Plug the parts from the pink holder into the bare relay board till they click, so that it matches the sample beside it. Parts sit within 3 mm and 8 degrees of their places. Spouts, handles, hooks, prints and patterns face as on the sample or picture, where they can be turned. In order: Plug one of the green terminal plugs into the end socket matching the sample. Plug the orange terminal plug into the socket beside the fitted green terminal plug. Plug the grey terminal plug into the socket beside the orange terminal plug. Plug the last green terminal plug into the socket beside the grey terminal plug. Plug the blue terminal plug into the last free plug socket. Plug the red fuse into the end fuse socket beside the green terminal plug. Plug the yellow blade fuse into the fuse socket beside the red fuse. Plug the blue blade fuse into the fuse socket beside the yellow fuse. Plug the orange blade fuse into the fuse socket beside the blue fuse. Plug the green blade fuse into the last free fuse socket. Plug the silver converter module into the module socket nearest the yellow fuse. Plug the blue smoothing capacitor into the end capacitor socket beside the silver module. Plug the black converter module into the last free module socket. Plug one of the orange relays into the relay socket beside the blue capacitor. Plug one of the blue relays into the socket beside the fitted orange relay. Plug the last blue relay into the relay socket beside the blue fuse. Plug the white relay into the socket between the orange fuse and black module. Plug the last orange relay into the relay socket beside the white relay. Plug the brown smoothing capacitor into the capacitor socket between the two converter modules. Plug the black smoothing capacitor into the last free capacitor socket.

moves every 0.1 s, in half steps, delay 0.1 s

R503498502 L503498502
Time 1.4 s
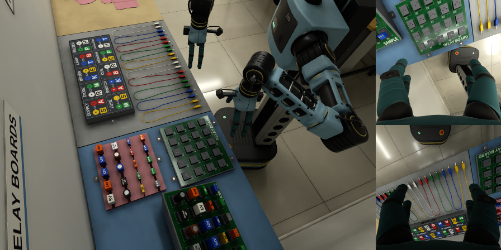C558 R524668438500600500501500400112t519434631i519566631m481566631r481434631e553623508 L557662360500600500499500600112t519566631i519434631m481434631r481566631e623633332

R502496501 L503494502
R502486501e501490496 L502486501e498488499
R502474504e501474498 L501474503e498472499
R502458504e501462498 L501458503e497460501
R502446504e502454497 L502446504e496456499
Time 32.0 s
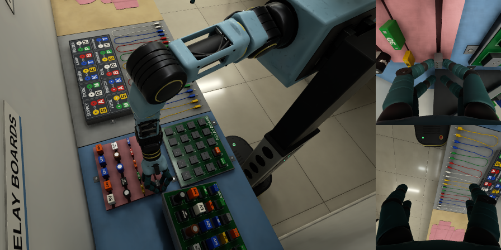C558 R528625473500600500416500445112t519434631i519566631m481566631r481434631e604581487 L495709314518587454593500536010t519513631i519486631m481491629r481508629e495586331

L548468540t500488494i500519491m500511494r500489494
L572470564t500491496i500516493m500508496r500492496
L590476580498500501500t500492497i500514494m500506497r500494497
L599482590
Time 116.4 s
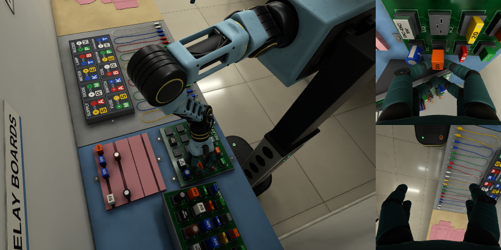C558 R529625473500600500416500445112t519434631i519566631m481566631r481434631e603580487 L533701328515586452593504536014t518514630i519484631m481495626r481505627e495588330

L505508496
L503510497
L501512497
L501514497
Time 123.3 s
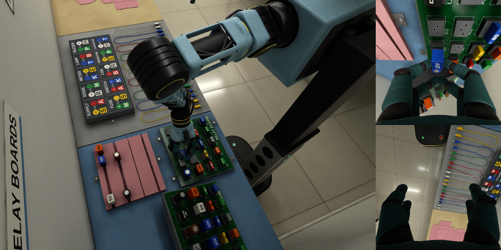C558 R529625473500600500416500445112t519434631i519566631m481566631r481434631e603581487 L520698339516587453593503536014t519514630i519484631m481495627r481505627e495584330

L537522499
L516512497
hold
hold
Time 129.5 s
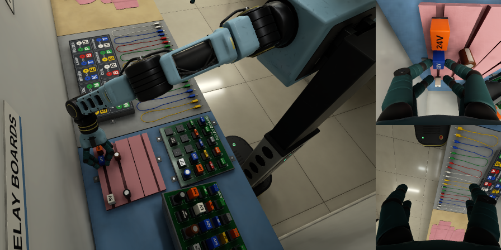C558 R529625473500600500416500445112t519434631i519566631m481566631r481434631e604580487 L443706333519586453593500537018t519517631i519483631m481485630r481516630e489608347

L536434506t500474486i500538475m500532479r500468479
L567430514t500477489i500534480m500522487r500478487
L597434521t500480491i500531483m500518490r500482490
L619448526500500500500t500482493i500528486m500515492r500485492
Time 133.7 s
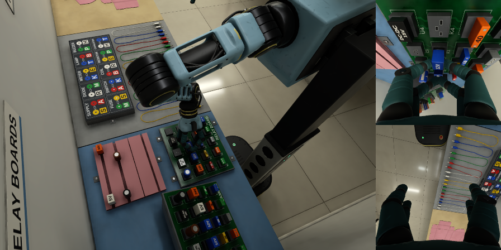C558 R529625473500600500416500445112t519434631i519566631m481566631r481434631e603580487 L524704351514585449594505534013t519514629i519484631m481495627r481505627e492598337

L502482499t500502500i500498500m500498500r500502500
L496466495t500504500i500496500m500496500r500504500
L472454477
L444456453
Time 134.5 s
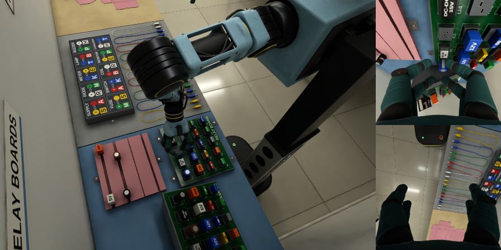C558 R529625473500600500416500445112t519434631i519566631m481566631r481434631e603580487 L508695339515585449594505535024t519519630i519479631m481485629r481515629e495583330

L396494417502500499500m500495502r500505502e516472486
L397496416502500499500r500503501
L396500417m500498501
L396502417503500501500
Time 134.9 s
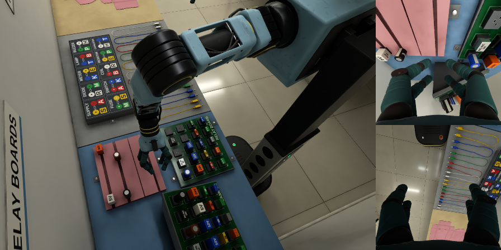C558 R529625473500600500416500445112t519434631i519566631m481566631r481434631e604581487 L490694324516585451593503535026t519521631i519479631m481479631r481521631e498577328

L396506417503500501500
L396508417502500499500
L398514418502500499500
L402518423
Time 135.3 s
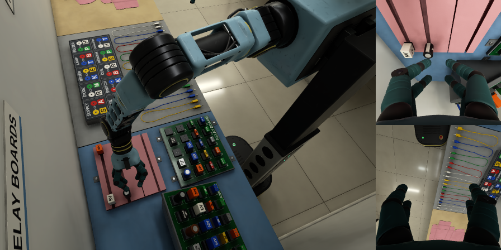C558 R529625473500600500416500445112t519434631i519566631m481566631r481434631e604581487 L471696310518586452593501536026t519521631i519479631m481479631r481521631e497579328

L422528436503500501500
L442532453
L469524474
L489512490
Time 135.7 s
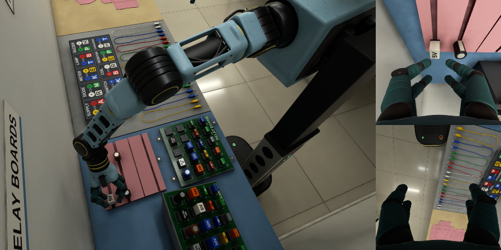C558 R528625473500600500416500445112t519434631i519566631m481566631r481434631e604581487 L457700299518587454593500537026t519521631i519479631m481479631r481521631e494590332

hold
hold
hold
L504512500
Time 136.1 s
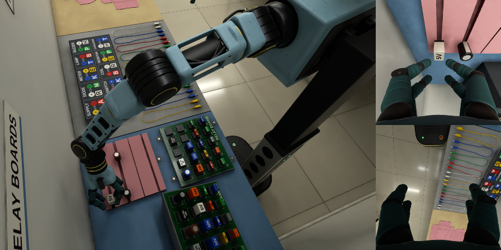C558 R529625473500600500416500445112t519434631i519566631m481566631r481434631e604581487 L456701298518587453593501536026t519521631i519479631m481479631r481521631e493593334

L504522500500498500500
L506528499
L504524500500498500500
L504516500500498500500
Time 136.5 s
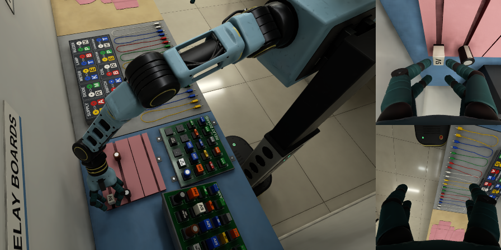C558 R528625473500600500416500445112t519434631i519566631m481566631r481434631e604581487 L456705298518587454593500537026t519521631i519479631m481479631r481521631e492596335

L504508500
hold
Lt500496500i500505500m500505500r500495500
hold
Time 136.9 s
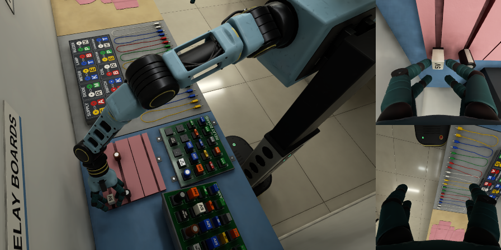C558 R529625473500600500416500445112t519434631i519566631m481566631r481434631e604581487 L457707298519587454592500538026t519521631i519479631m481479631r481521631e492598336

L502494499t500496500
L502486499t500496499i500507498m500507498r500493498
L505474502t500487495i500521491m500520491r500480491
L513454510t500479490i500532482m500530483r500470483
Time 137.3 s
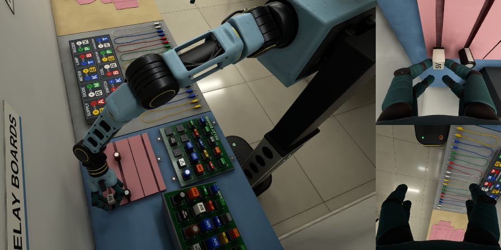C558 R528625473500600500416500445112t519434631i519566631m481566631r481434631e604581487 L457706298519587454593500538018t519517631i519483631m481486630r481514630e492598336

L525438522t500481491i500529484m500523487r500477487
L546434545t500484494i500526488m500514493r500486493
L567438567t500486495i500523490m500511495r500489495
L580450583t500488496i500521491m500509496r500491496e529432472
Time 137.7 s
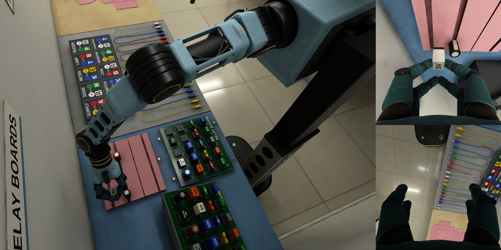C558 R529625473501600500416500445112t519434631i519566631m481566631r481434631e604581487 L461696303518587454593501538015t519516630i519485631m481495627r481505627e494587331

L587460588500500500500t500489496i500518492m500507497r500493497e529444476
L589470592t500491497i500515494m500504498r500496498
L590478594500500500500t500493498i500512496m500502500r500498500
L591484593t500494498i500510496m500501500r500500501
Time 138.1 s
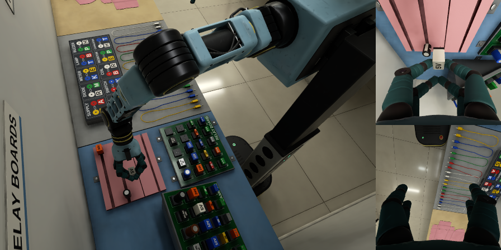C558 R529625473501600500416500445112t519434631i519566631m481566631r481434631e604581487 L476689319517587453593502537016t519516630i519484631m481494627r481506627e499576327

L594488594t500495499i500509497m500499501r500501501
L594492594500500500500t500496499i500507498m500498501r500502501
L594496594t500497499i500506498m500497501r500503501
L594500594t500497499i500504498m500496501r500504501
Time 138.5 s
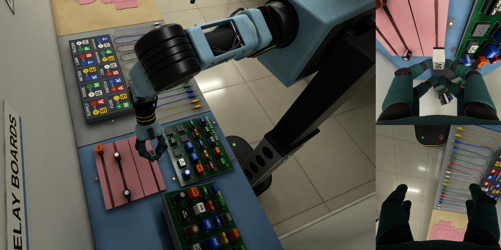C558 R529625473500600500416500445112t519434631i519566631m481566631r481434631e604581487 L491688335516587453593502537017t519517631i519484631m481492629r481508629e500573327

L592506595t500495498i500508497m500500499r500500499
L591512593500500500500t500485494i500523489m500515492r500484492
L588520590t500474486i500539475m500531478r500469478
L583536584t500466478i500548459m500538466r500462466
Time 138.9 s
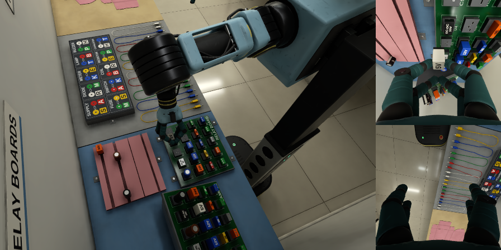C558 R529625473500600500416500445112t519434631i519566631m481566631r481434631e603581487 L507689352516587452593503536015t519516630i519484631m481494627r481506627e496580330

L572550573i500547460m500536468
L553556545500500500500i500548459m500536468
L531554517i500548458m500536467
L515536500
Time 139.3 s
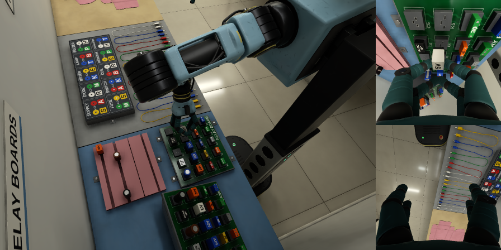C558 R529625474500600500416500445112t519434631i519566631m481566631r481434631e603581487 L518698363516586452593503536014t519514629i519485631m481496626r481505627e491596337

hold
hold
hold
hold
L504500498501502502500
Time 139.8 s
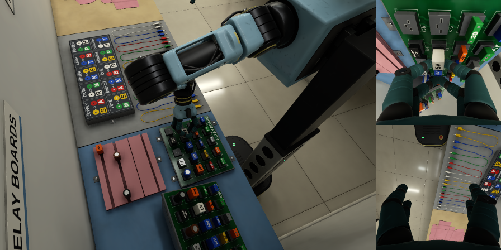C558 R529625473500600500416500445112t519434631i519566631m481566631r481434631e603581487 L519701363516586452593503536014t519514629i519485631m481496626r481505627e491600338

L505502496501504502500
L506506493501504502500
L505506491
L502508495
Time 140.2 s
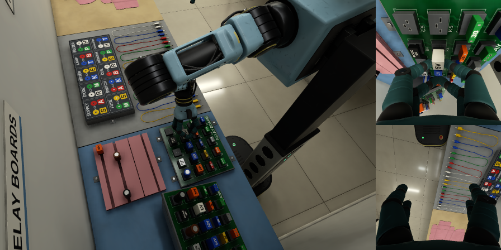C558 R529625473500600500416500445112t519434631i519566631m481566631r481434631e603581487 L519702362515587452594503535014t519514629i519485631m481496626r481505627e491600338

L501510497
L501512497
L501514497
L501518497
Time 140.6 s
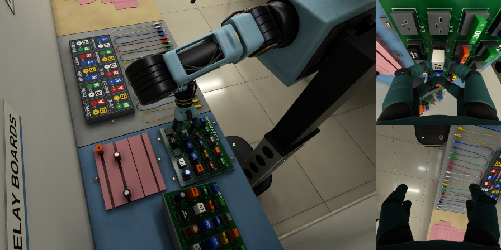C558 R529625474500600500416500445112t519434631i519566631m481566631r481434631e603580487 L519703362514587452594504535013t519514629i519485631m481496626r481505627e491600339

L498522496
hold
L501516497
L502506499
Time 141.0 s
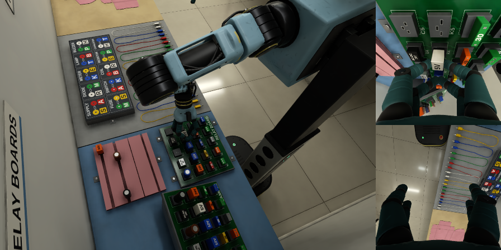C558 R529625473500600500416500445112t519434631i519566631m481566631r481434631e603581486 L519704362514587453594503535013t518514628i519484631m481496626r481505627e491601339

L504500498
hold
hold
hold
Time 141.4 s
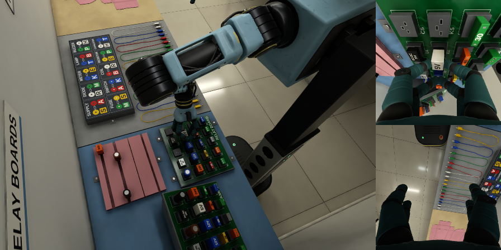C558 R528625473500600500416500445112t519434631i519566631m481566631r481434631e603581486 L519704362514587453594503534013t519514628i519484631m481496626r481505627e491601339

hold
L503500501t500482492i500530484m500521486r500479486
L503496501t500501500i500501500m500499500r500499500
L502482499t500502500i500498500m500498500r500502500
L497466497t500504500i500497500m500497500r500504500
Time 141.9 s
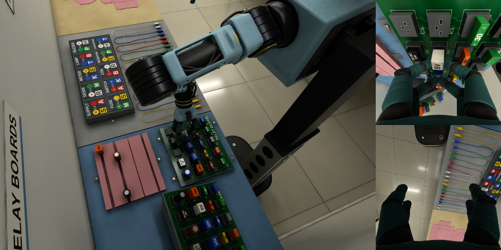C558 R529625473500600500416500445112t519434631i519566631m481566631r481434631e603581487 L519704362514587452594503535015t519514629i519483631m481495627r481505627e491601339

L468454492
L434454485
L401464478t500500501i500498500m500492502r500507502
L384476475t500501502m500490503r500510503
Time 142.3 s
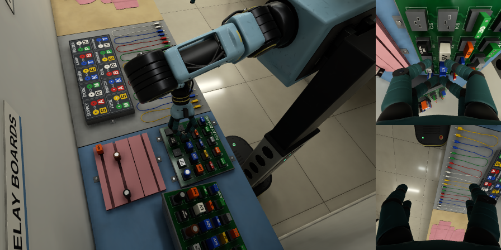C558 R529625473500600500416500445112t519434631i519566631m481566631r481434631e603581487 L514698361514587453594503535022t519518629i519480631m481492627r481509627e491594336

L374486473t500502502m500489503r500510503
L374492473500500500500t500503501r500507502
L374496473500500500500m500495501r500504501
L374498473502498499500m500497501r500503501
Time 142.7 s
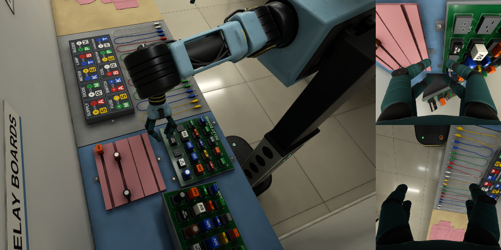C558 R528625473500600500416500445112t519434631i519566631m481566631r481434631e603581487 L493695356515587452594503535025t519520631i519479631m481482630r481519630e493588334

L372500473
L372502473500500500500
L374506473
L374508473500500500500
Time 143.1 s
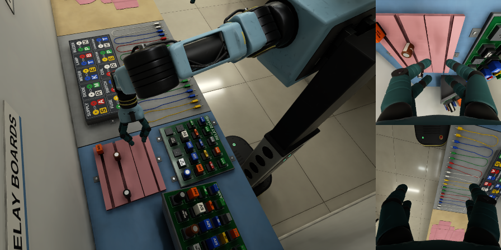C558 R529625473500600500416500445112t519434631i519566631m481566631r481434631e604581487 L470695352517587453593501536026t519521631i519479631m481479631r481521631e492590335

L377514474
L382520476e481572561
L405528479e482570569
L430530485498502501500
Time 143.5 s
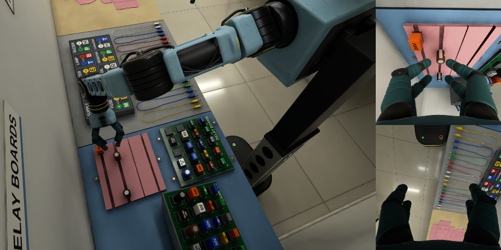C558 R529625473500600500416500445112t519434631i519566631m481566631r481434631e604581487 L448697347519587454593500537026t519521631i519479631m481479631r481521631e489600342

L464524492
hold
hold
hold
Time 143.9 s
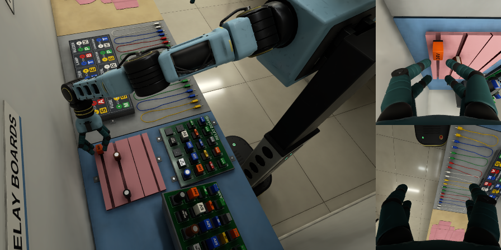C558 R528625474500600500416500445112t519434631i519566631m481566631r481434631e604580487 L438701345519586453593499537026t519521631i519479631m481479631r481521631e488609351

L504498498501500502500
hold
hold
L503508501
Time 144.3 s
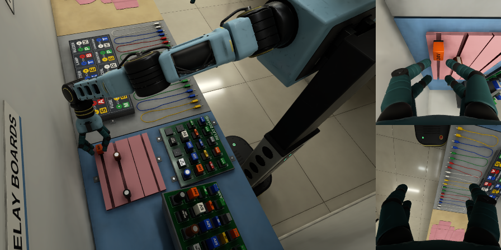C558 R529625473500600500416500445112t519434631i519566631m481566631r481434631e604580487 L438702345518587454593500536026t519521631i519479631m481479631r481521631e488609351

L504520500
L504526500
L502522499
L502514499
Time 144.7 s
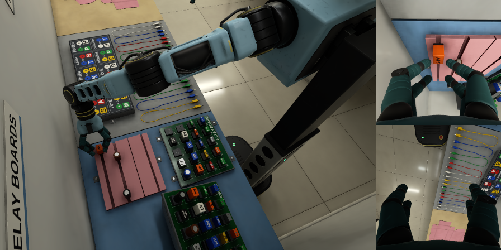C558 R529625473500600500416500445112t519434631i519566631m481566631r481434631e604580487 L438705345518587454593500537026t519521631i519479631m481479631r481521631e488611353

L502508499
hold
Lt500496500i500505500m500504500r500495500
L504496500
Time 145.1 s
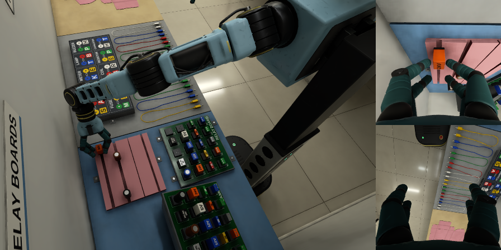C558 R529625473500600500416500445112t519434631i519566631m481566631r481434631e604580487 L438707345518587454593500536026t519521631i519479631m481479631r481521631e488613355

L504494500t500496500m500504500
L504484498t500496499i500507498m500506498r500493498
L509476500t500486494i500522490m500521491r500479490
L531468510t500478489i500534480m500532482r500468481
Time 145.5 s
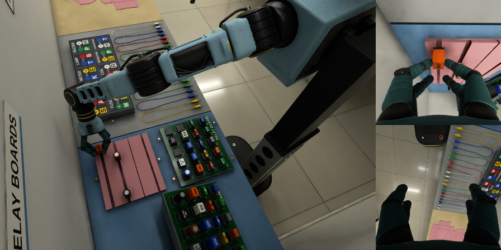C558 R529625473500600500416500445112t519434631i519566631m481566631r481434631e604580487 L438706345518587454593500536019t519518631i519483631m481483631r481516631e488613355

L560466522500498500500i500531482m500525485r500475485
L592470536t500482492i500528485m500516491r500484491
L615474543500498500500t500484494i500526487m500513493r500487493
L628480548t500485494i500525488m500512494r500488494
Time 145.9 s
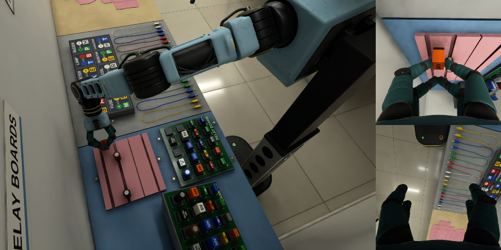C558 R528625473501600500416500445112t519434631i519566631m481566631r481434631e604580487 L446701348518587453593501537015t519515630i519485631m481494626r481505626e488604346

L632484551500500500500t500486495i500523489m500511495r500489495
L632488551t500487495i500522490m500510496r500490496
L632490551t500488496i500520491m500508496r500492496
L632490551500498500500t500489496i500519492m500507497r500493497
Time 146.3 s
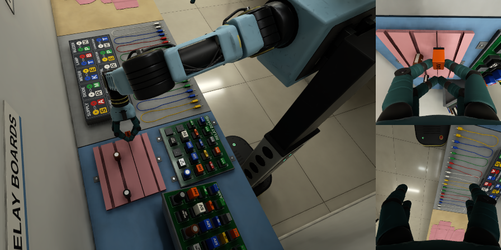C558 R529625473501600500416500445112t519434631i519566631m481566631r481434631e604580487 L468698357516587453593502536015t519516630i519485631m481494627r481505627e490596339

L632492551t500486494i500523489m500511494r500489494
L632494551498498501500t500475487i500537476m500526482r500475482
L631496549t500466478i500547459m500536467r500464467
L629500550i500548459m500536467
